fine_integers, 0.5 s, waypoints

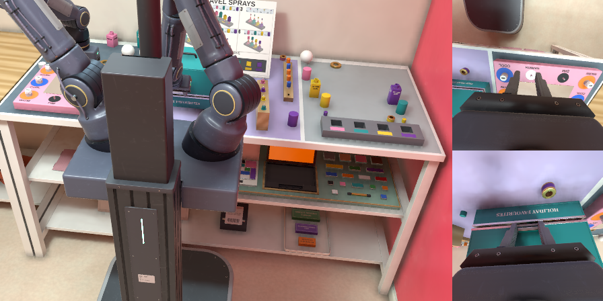R 412 17 854, 64 0 -77, 1 100 0, 44. L 311 309 927, 0 0 -100, -1 100 0, 32. Base. Camera -1074 -245 1749, 79 4 -61, 9 -100 5
41206,1737,85400,96,24421,-3,4393,31069,30902,92697,-107,31404,-40,3215,0,0,0

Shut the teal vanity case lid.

41205,1906,84832,131,24529,-77,3575,31131,30925,92645,-105,31411,-30,3215,18,12,-2
